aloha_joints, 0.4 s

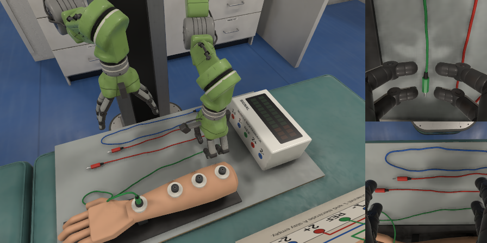R joints -15 -51 91 74 119 149 44, 369 -120 140, 0 0 -100, 0 100 0, 126, tips 18 -74 147, 18 74 147, -18 74 147, -18 -74 147. L joints -16 -1 35 73 52 -137 68, 487 78 35, 0 0 -100, -100 0 0, 20, tips 18 18 130, 18 -18 130, -18 -18 130, -18 18 131. Torso joints 629. Base. Camera 827 -140 612, -60 24 -76, 37 93 0
[-0.286, -0.017, 0.613, 1.279, 0.903, -2.390, 1.184, 0.16, 0.018, 0.018, 0.130, 0.018, -0.018, 0.130, -0.018, -0.018, 0.130, -0.018, 0.018, 0.131, -0.263, -0.894, 1.583, 1.286, 2.074, 2.604, 0.767, 1.00, 0.018, -0.074, 0.147, 0.018, 0.074, 0.147, -0.018, 0.074, 0.147, -0.018, -0.074, 0.147, 0.629, 0.000, 0.000, 0.000]

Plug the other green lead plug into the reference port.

[-0.292, 0.008, 0.528, 1.268, 0.813, -2.258, 1.087, 0.16, 0.018, 0.018, 0.130, 0.018, -0.018, 0.130, -0.018, -0.018, 0.130, -0.018, 0.018, 0.131, -0.263, -0.894, 1.583, 1.286, 2.074, 2.604, 0.767, 1.00, 0.018, -0.074, 0.147, 0.018, 0.074, 0.147, -0.018, 0.074, 0.147, -0.018, -0.074, 0.147, 0.629, 0.000, 0.000, 0.000]
